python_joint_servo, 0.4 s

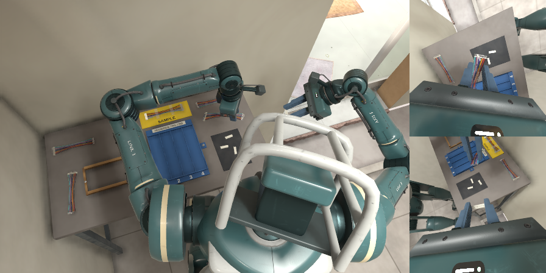R joints 54 49 -32 113 -75 89 -37, 413 -139 998, 0 69 -72, 100 4 3, 29. L joints 98 27 -86 104 100 -86 -30, 422 32 969, 2 -17 -99, -96 28 -7, 21. Torso joints 322. Base. Camera -102 134 1812, 46 0 -89, 0 -100 1
right.servo_j([0.937, 0.857, -0.565, 1.967, -1.309, 1.548, -0.641])
right.gripper.move(0.029)
left.servo_j([1.716, 0.478, -1.497, 1.810, 1.744, -1.503, -0.520])
left.gripper.move(0.021)
torso.move(0.322)
base.move(0.000, 0.000, 0.000)

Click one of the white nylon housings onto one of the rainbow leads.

right.servo_j([1.124, 0.552, -0.774, 1.900, -1.489, 1.552, -0.452])
right.gripper.move(0.000)
left.servo_j([1.734, 0.561, -1.490, 1.875, 1.773, -1.448, -0.179])
left.gripper.move(0.000)
